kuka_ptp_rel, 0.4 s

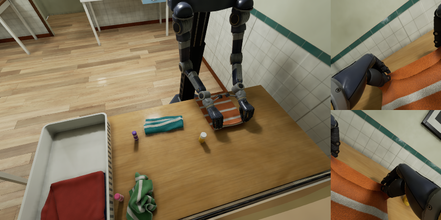R joints -27 16 21 63 -30 -5 30, 643 -91 854, 58 13 -80, 81 1 59, 1, tips 15 36 125, 22 51 126, 3 52 126, -13 47 122, -28 49 109. L joints 21 20 -50 63 -61 -18 88, 643 94 854, 58 -12 -80, -81 0 -59, 0, tips 15 -37 124, 22 -53 126, 1 -51 127, -12 -47 122, -28 -48 109. Torso joints 670. Base. Camera 1042 -576 1733, -58 15 -80, 26 97 -1

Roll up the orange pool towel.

R: PTP_REL {A1 1.18, A2 0.86, A3 -0.98, A4 -1.13, A5 0.34, A6 0.20, A7 -0.41}
R: GRIP(0.0)
L: PTP_REL {A1 -0.94, A2 0.97, A3 0.30, A4 -1.14, A5 -0.17, A6 -0.12, A7 0.99}
SET_base({forward 0.3, left 0.0, turn_left -0.01})
